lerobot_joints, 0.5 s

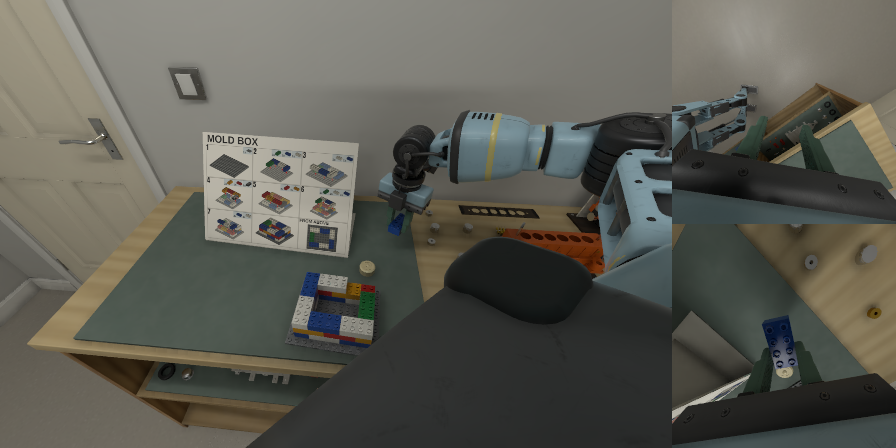R joints 120 75 -116 100 -89 76 -83, 432 -475 119, 1 0 -100, -96 -28 -1, 30. L joints 123 69 -82 122 109 -107 -37, 358 327 323, 0 0 -100, 100 -5 0, 46. Torso joints 482. Base. Head -37 42. Camera 126 -50 570, 59 -45 -67, -60 -80 0
{"right_j1.pos": 119.7, "right_j2.pos": 75.2, "right_j3.pos": -116.2, "right_j4.pos": 99.7, "right_j5.pos": -88.9, "right_j6.pos": 76.2, "right_j7.pos": -82.6, "right_grip.pos": 28, "left_j1.pos": 123.2, "left_j2.pos": 68.8, "left_j3.pos": -81.7, "left_j4.pos": 121.6, "left_j5.pos": 108.7, "left_j6.pos": -107.3, "left_j7.pos": -37.0, "left_grip.pos": 42, "t1.pos": 481.7, "forward.pos": 0.0, "left.pos": 0.0, "turn_left.pos": 0.0, "pan.pos": -36.9, "tilt.pos": 42.1}

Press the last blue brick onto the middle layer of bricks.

{"right_j1.pos": 119.7, "right_j2.pos": 69.8, "right_j3.pos": -116.3, "right_j4.pos": 118.1, "right_j5.pos": -92.4, "right_j6.pos": 75.5, "right_j7.pos": -16.8, "right_grip.pos": 0, "left_j1.pos": 123.4, "left_j2.pos": 68.9, "left_j3.pos": -81.5, "left_j4.pos": 121.7, "left_j5.pos": 108.8, "left_j6.pos": -107.4, "left_j7.pos": -37.0, "left_grip.pos": 42, "t1.pos": 481.0, "forward.pos": 0.0, "left.pos": 0.1, "turn_left.pos": 0.0, "pan.pos": -36.8, "tilt.pos": 42.1}
